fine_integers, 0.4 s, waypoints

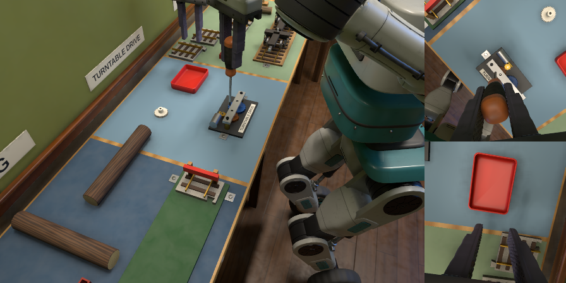R 500 -320 929, 0 0 -100, 92 -40 0, 40. L 393 -27 1027, 0 0 -100, 59 -81 0, 29. Base. Camera 450 640 1455, -1 -68 -73, -100 3 -2
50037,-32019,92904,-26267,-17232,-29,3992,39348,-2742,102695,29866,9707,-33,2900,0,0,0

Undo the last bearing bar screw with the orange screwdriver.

50024,-32015,92863,-26267,-17232,-23,3992,38554,-4461,102539,31203,-3482,-20,6,-15,1,1
